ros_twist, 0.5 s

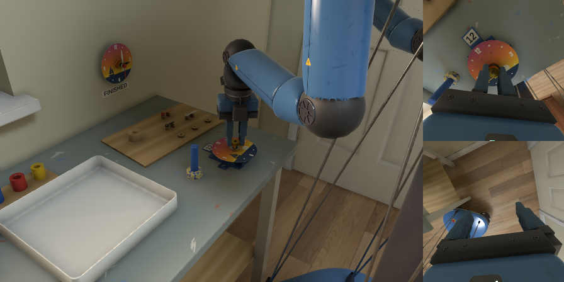R 546 -240 147, 16 5 -99, 43 -90 3, 94. L 310 223 57, 0 -1 -100, -23 -97 1, 23. Base. Camera -411 560 544, 80 -30 -53, -34 -94 2

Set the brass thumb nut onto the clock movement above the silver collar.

right_twist: {linear: {x: 0.000, y: 0.000, z: 0.000}, angular: {x: 0.00, y: 0.00, z: 0.00}}
right_gripper: {position: 0.094}
left_twist: {linear: {x: 0.001, y: 0.000, z: -0.008}, angular: {x: 0.00, y: 0.00, z: 0.00}}
left_gripper: {position: 0.020}
cmd_vel: {linear: {x: 0.000, y: 0.000}, angular: {z: 0.000}}
